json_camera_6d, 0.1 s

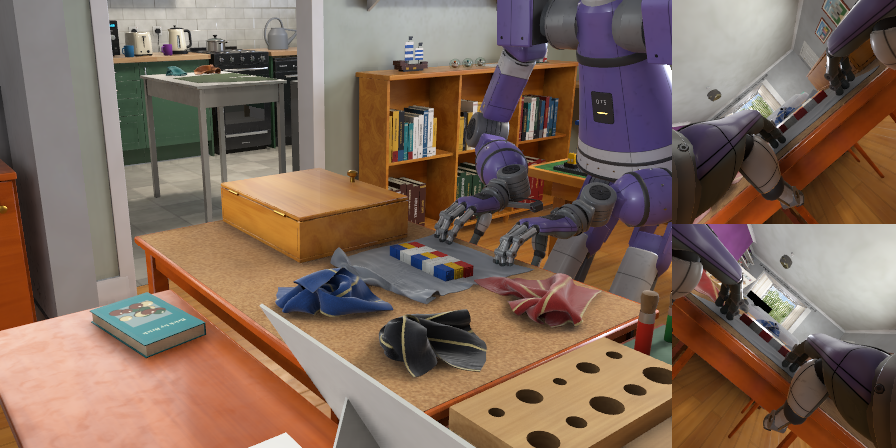R 260 45 1427, -47 88 -6, -60 -37 -71, 75, tips 15 2 124, 21 92 125, 4 92 125, -12 92 122. L 347 85 1299, -47 88 -7, 75 44 50, 75, tips 15 -2 125, 21 -92 125, 4 -92 125, -12 -92 121. Base. Camera 1239, -1 -95 -30
{"right": {"position": [0.260, 0.045, 1.427], "rotation": [0.652, 0.297, -0.697, -0.595, -0.368, -0.714], "gripper": 0.075, "thumb": [0.015, 0.002, 0.124], "index": [0.021, 0.092, 0.125], "middle": [0.004, 0.092, 0.125], "ring": [-0.012, 0.092, 0.122]}, "left": {"position": [0.347, 0.085, 1.299], "rotation": [-0.467, -0.182, 0.865, 0.750, 0.436, 0.497], "gripper": 0.075, "thumb": [0.015, -0.002, 0.125], "index": [0.021, -0.092, 0.125], "middle": [0.004, -0.092, 0.125], "ring": [-0.012, -0.092, 0.121]}, "base": [0.000, 0.000, 0.000]}

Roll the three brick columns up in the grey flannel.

{"right": {"position": [0.259, 0.046, 1.427], "rotation": [0.653, 0.297, -0.697, -0.595, -0.368, -0.714], "gripper": 0.075, "thumb": [0.015, 0.003, 0.124], "index": [0.021, 0.091, 0.125], "middle": [0.004, 0.092, 0.125], "ring": [-0.012, 0.092, 0.122]}, "left": {"position": [0.348, 0.086, 1.299], "rotation": [-0.468, -0.183, 0.865, 0.750, 0.435, 0.498], "gripper": 0.075, "thumb": [0.015, -0.002, 0.125], "index": [0.021, -0.092, 0.125], "middle": [0.004, -0.092, 0.125], "ring": [-0.012, -0.092, 0.121]}, "base": [0.000, 0.000, 0.000]}
